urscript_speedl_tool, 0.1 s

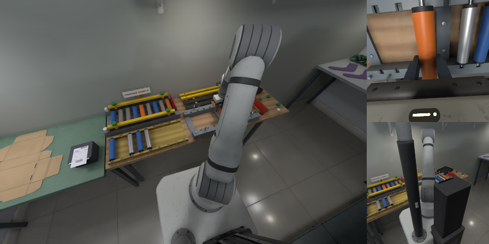R 242 619 589, 0 100 0, 94 0 33, 31. Base. Camera 740, 0 79 61, 100 0 0

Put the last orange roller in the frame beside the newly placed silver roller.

speedl(in_tool([-0.001, 0.128, 0.120, 0.00, 0.00, 0.00]), a=5)
rq_move(206)
set_base([0.000, 0.000, 0.00])
